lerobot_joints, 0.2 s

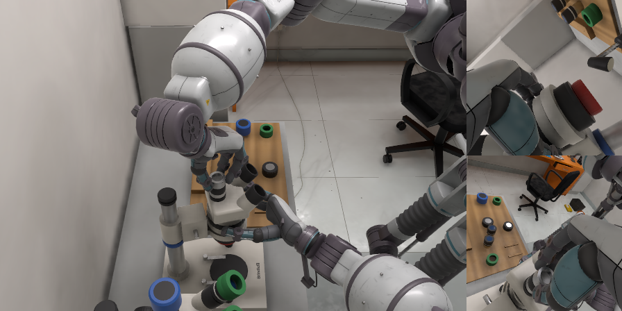R joints 132 -14 -112 55 -44 115 24, 647 219 1188, 3 0 -100, -76 -65 -2, 24, tips 21 34 153, 34 77 155, 9 79 154. L joints 103 77 -120 132 102 37 -129, 621 215 1066, 99 -4 10, 4 100 0, 82, tips 21 -7 153, 33 -109 155, 9 -110 155. Torso joints 498. Base. Camera 618 868 1893, 0 -71 -70, -100 1 0
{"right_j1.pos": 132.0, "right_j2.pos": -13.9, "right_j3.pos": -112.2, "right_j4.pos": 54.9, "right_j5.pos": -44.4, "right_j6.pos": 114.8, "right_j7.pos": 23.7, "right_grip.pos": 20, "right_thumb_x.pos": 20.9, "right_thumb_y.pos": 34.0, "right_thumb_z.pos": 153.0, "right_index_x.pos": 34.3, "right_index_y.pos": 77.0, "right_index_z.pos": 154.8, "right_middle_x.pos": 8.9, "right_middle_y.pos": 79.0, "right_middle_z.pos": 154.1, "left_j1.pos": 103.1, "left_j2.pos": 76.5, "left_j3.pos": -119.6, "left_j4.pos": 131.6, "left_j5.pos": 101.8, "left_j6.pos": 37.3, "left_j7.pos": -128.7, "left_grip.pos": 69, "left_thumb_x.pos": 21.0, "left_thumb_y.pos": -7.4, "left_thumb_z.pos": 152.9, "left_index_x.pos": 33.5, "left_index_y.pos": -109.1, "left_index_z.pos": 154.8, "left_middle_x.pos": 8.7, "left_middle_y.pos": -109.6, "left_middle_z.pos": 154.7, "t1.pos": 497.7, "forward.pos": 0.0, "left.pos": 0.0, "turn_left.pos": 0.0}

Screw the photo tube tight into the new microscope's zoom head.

{"right_j1.pos": 125.5, "right_j2.pos": -8.9, "right_j3.pos": -101.9, "right_j4.pos": 54.4, "right_j5.pos": -43.0, "right_j6.pos": 111.6, "right_j7.pos": 50.4, "right_grip.pos": 7, "right_thumb_x.pos": 24.5, "right_thumb_y.pos": 65.0, "right_thumb_z.pos": 142.6, "right_index_x.pos": 31.2, "right_index_y.pos": 60.3, "right_index_z.pos": 148.8, "right_middle_x.pos": 7.9, "right_middle_y.pos": 64.4, "right_middle_z.pos": 148.1, "left_j1.pos": 103.0, "left_j2.pos": 76.4, "left_j3.pos": -119.7, "left_j4.pos": 131.7, "left_j5.pos": 101.9, "left_j6.pos": 37.5, "left_j7.pos": -128.9, "left_grip.pos": 56, "left_thumb_x.pos": 22.4, "left_thumb_y.pos": -34.6, "left_thumb_z.pos": 150.9, "left_index_x.pos": 33.1, "left_index_y.pos": -96.4, "left_index_z.pos": 154.7, "left_middle_x.pos": 8.3, "left_middle_y.pos": -96.7, "left_middle_z.pos": 153.5, "t1.pos": 498.4, "forward.pos": 0.0, "left.pos": 0.2, "turn_left.pos": 0.0}
